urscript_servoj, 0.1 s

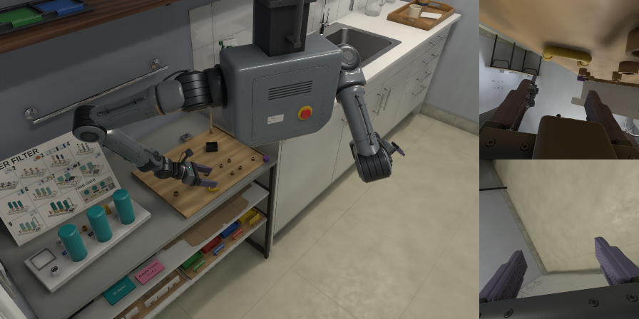R joints -55 -3 29 118 34 -48 -47, 19 -593 66, -4 -71 -70, -2 70 -71, 94. L joints 51 69 -123 110 -2 26 -159, 198 171 68, -5 -88 -47, 100 -6 0, 78. Torso joints 507. Base. Camera -892 445 1118, 71 -26 -65, -35 -94 0
servoj([-0.9649, -0.0563, 0.5080, 2.0616, 0.5961, -0.8349, -0.8145]) # right
rq_move(0) # right
servoj([0.8909, 1.1956, -2.1432, 1.9273, -0.0350, 0.4596, -2.7794]) # left
rq_move(44) # left
set_torso([0.507])
set_base([0.000, 0.000, 0.0000])

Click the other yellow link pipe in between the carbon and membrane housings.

servoj([-0.9649, -0.0565, 0.5081, 2.0613, 0.5950, -0.8346, -0.8134]) # right
servoj([0.8814, 1.1803, -2.1376, 1.9158, -0.0262, 0.4647, -2.7717]) # left
rq_move(36) # left
set_base([0.000, 0.000, -0.0002])
